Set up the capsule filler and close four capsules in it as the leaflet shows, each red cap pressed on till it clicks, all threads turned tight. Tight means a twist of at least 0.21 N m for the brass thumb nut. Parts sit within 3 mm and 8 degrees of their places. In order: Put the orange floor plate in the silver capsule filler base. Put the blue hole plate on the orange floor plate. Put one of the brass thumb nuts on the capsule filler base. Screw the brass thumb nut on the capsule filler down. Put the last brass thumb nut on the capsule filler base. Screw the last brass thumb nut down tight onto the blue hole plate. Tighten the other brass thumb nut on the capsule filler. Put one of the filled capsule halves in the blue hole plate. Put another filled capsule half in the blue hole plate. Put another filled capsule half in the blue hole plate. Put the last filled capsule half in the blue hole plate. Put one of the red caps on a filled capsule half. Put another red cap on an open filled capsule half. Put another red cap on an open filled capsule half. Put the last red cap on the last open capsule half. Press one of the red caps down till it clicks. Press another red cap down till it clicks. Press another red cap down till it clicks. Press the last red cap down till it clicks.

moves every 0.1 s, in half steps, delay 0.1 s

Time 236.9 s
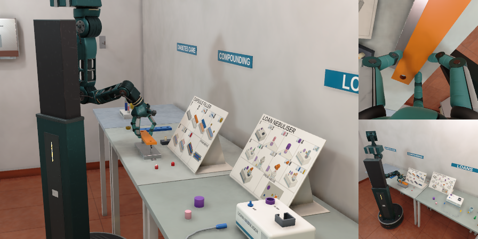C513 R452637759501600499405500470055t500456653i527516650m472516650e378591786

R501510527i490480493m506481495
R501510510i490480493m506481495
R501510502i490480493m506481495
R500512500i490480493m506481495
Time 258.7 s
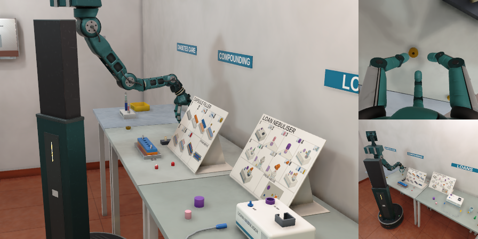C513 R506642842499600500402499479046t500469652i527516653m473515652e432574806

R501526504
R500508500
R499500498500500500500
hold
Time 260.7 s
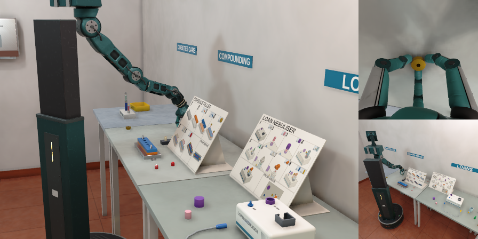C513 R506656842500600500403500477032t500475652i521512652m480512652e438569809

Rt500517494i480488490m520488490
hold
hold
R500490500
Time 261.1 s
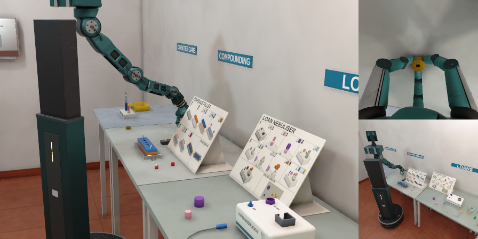C513 R506656842500600500403500477025t500479651i518510651m482510651e438569809

R500472500
R496452493500502500500
R488434478500506500500
R480428464500510500500
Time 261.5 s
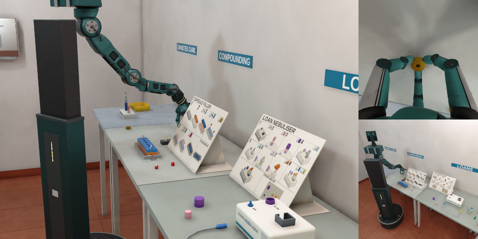C513 R506649842500600500402500478025t500479651i518510651m482510651e432575805

R466436443500514500500
R455450423500520500500
R449466410499522502500
R446478407499524502500
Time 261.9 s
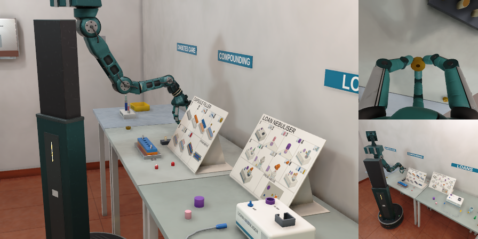C513 R498636828500600501400500490025t500479651i518510651m482510651e419584796

R446488407500526500500
R445494405500528500500
R447498404498528501500
R449500404498528501500
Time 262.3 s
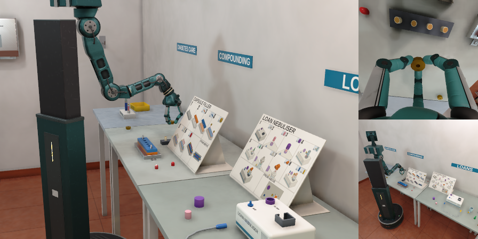C513 R486634808500600501400500509025t500479651i518510651m482510651e405590787

R451500403498528501500
R455500400499530502500i482491491
R460500399499530502500i482491491
R465500400498530501500i482491491
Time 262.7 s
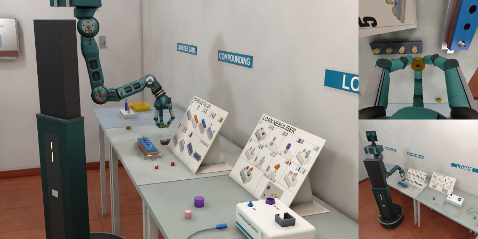C513 R476634787500600501405500531025t500479651i518510651m482510651e395591782

R468502397498530501500i482491491m519490490
R474500395498532501500i482491491
R478500394498532501500i482491491
R482500395498530501500i482491491
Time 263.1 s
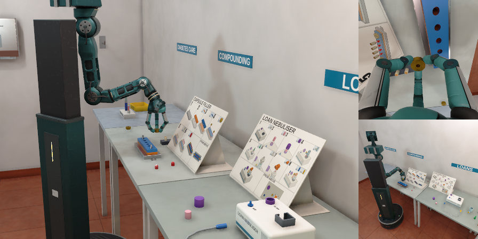C513 R469634764500600501415500552025t500479651i518510651m482510651e391592780

R484500393498528501500i482492491
R488502400498526501500i482492491
R490508426498518501500i482492491
R495512458498510501500i481492491m519490490
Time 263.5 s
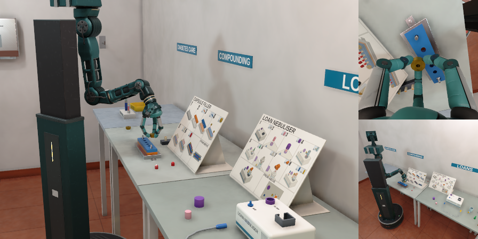C513 R466634742500600501427499568025t500479651i518510651m482510651e394591778

R499508482i481492491m519490490
Ri481492491m519490490
Ri481492491m519490490
Ri481492490m519490489
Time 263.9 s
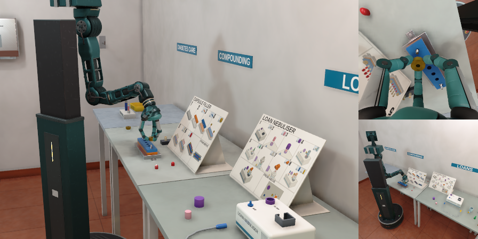C513 R465636739500600500429500570025t500479651i518510651m482510651e394591777

R499502498i481492490m519490489
R498512486500502500500i481492490m519490490
R496518478i481492490m519490490
R498516486i481492490m519490490
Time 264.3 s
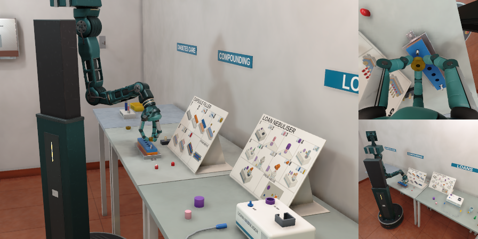C513 R465638737499600500429500571025t500479651i518510651m482510651e394591777

R499510496i481492490m519490490
R500506500i481492490m519490490
R500502500499500498500i481492490m519490490
Ri481493490m519490490
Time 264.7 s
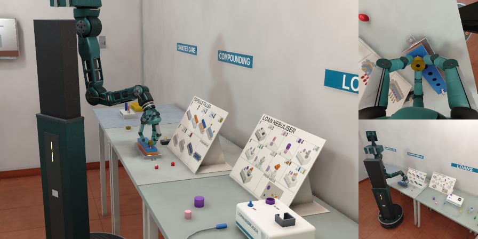C513 R465640736500600500429500571025t500479651i518510651m482510651e394591777

Ri481493490m519490490
R500500500i481493490m519490490
Ri481493491m520490490
Ri481493491m520490490
R501504502i481493490m520490489
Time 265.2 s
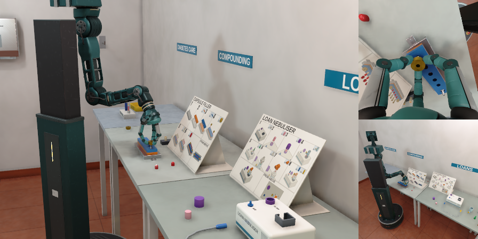C513 R465640736500600500429500571025t500479651i518510651m482510651e394591777

R501510502i481493490m520490489
R500512500i481493490m520490489
R500514500i481493490m520490489
R501512502i481493490m520490489
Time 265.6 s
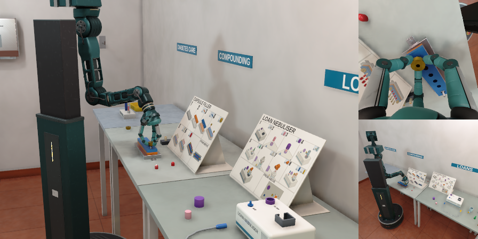C513 R465642735500600500429500571025t500479651i518510651m482510651e394591777

R501510502i481493490m520490489
R501510502i481493490m520490489
R501508502i481493490m519490489
R500500500i480493490m519491489
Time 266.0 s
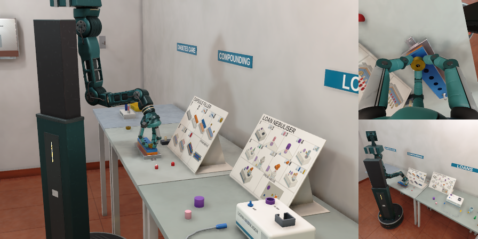C513 R465644735500600500429500571025t500479651i518510651m482510651e394591777

R501500502i480493491m519491490
Ri481494491m519491490
Ri480494491m519491490
R501500502i480493490m519491490
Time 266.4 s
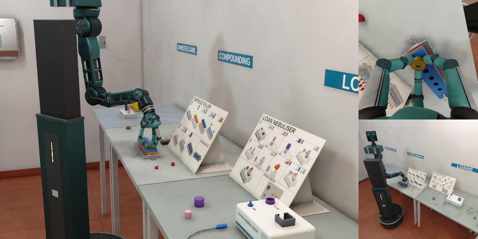C513 R465644735500600500429500571025t500479651i518510651m482510651e393591777

Ri480494490m519491490
Ri480494490m519491489
R501500502500510500500i480494490m519491489
R501500502500526500500i480494490m519491489
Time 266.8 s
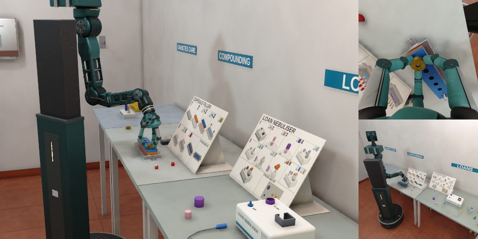C513 R465644735500600500431500573025t500479651i518510651m482510651e394591777

R501500502500544500500i480494490m519491490
R501500502500562500500i480494490m519491490
R501500502500568500500i480494490m519491490
R501500502500566500500i480494491m519491490
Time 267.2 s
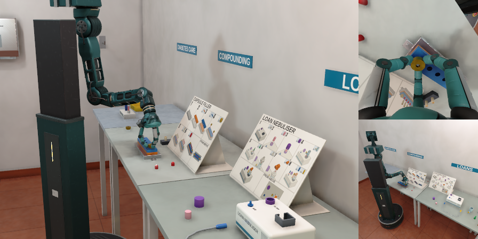C513 R465644735500600500465500594025t500479651i518510651m482510651e397591776

R501500502500548500500i480494491m519491490
R501500502500522500500i480494491m519491490
Ri480494490m519491490
Ri480494490m519491490
